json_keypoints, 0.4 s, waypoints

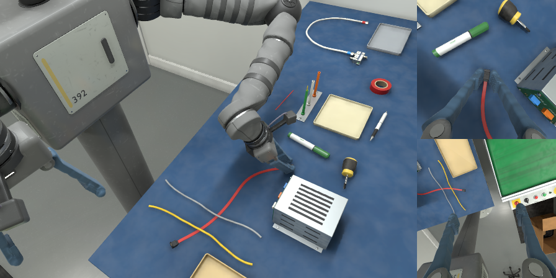R 342 -254 356, 0 0 -100, -10 -99 0, 124. L 483 240 18, 39 35 -85, 68 -74 0, 12. Camera 678 -251 761, -45 46 -76, 79 61 -10
{"right": {"points": [342.3, -253.6, 476.0, 349.5, -182.3, 355.8, 334.9, -325.6, 356.2]}, "left": {"points": [436.6, 197.8, 119.7, 493.8, 228.7, 17.6, 472.3, 252.2, 17.6]}}

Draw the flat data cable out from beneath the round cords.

{"right": {"points": [342.4, -253.6, 475.9, 349.7, -182.4, 355.7, 335.0, -325.6, 356.2]}, "left": {"points": [427.3, 189.4, 176.6, 484.3, 221.4, 75.5, 471.7, 237.2, 75.5]}}
